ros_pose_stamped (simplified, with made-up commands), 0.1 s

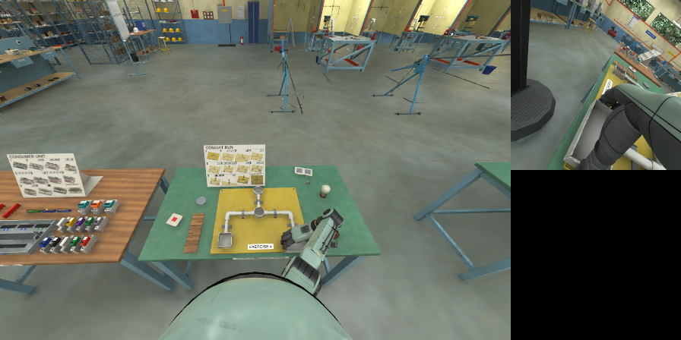R 469 -225 25, -5 1 -100, -3 100 1, 115, tips 20 -19 144, 27 132 145, 5 131 147, -16 130 144. Base. Head 0 45. Camera 111 0 953, 71 0 -71, 0 -100 0
pose: {position: {x: 0.4686, y: -0.2253, z: 0.0253}, orientation: {x: 0.015, y: -1.000, z: -0.006, w: 0.024}}
gripper: {position: 0.1152}
thumb: {thumb_x: 0.0198, thumb_y: -0.0187, thumb_z: 0.1441}
index: {index_x: 0.0274, index_y: 0.1317, index_z: 0.1450}
middle: {middle_x: 0.0047, middle_y: 0.1306, middle_z: 0.1472}
ring: {ring_x: -0.0157, ring_y: 0.1302, ring_z: 0.1437}
base: {forward: 0.0000, left: 0.0000, turn_left: 0.000}
head: {pan: -0.001, tilt: 0.784}

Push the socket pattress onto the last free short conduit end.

pose: {position: {x: 0.4727, y: -0.2254, z: 0.0232}, orientation: {x: 0.015, y: -1.000, z: -0.006, w: 0.024}}
thumb: {thumb_x: 0.0172, thumb_y: -0.0089, thumb_z: 0.1462}
index: {index_x: 0.0273, index_y: 0.1211, index_z: 0.1482}
middle: {middle_x: 0.0042, middle_y: 0.1228, middle_z: 0.1484}
ring: {ring_x: -0.0150, ring_y: 0.1241, ring_z: 0.1454}
base: {forward: -0.0002, left: 0.0000, turn_left: 0.000}
